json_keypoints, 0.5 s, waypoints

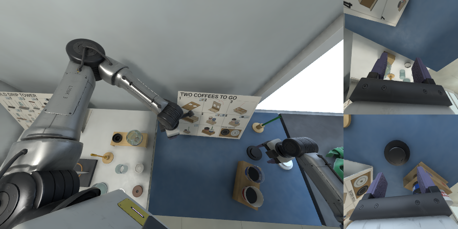R 538 -355 889, -1 0 -100, -59 -81 0, 72. L 364 126 979, 0 0 -100, -68 -74 0, 60. Base. Camera 214 32 1522, 38 22 -90, 51 -86 0
{"right": {"points": [538.7, -355.5, 1009.3, 565.2, -317.8, 889.3, 510.7, -392.0, 889.3]}, "left": {"points": [363.5, 126.2, 1098.5, 336.7, 96.9, 978.5, 390.7, 155.5, 978.5]}, "base": [0.0, 0.0, 0.000]}

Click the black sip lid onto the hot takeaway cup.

{"right": {"points": [557.5, -358.6, 968.5, 588.8, -324.2, 848.7, 526.8, -392.3, 848.3]}, "left": {"points": [364.0, 125.9, 1097.8, 336.9, 96.4, 977.8, 391.1, 154.9, 977.7]}, "base": [-0.1, 0.0, 0.000]}
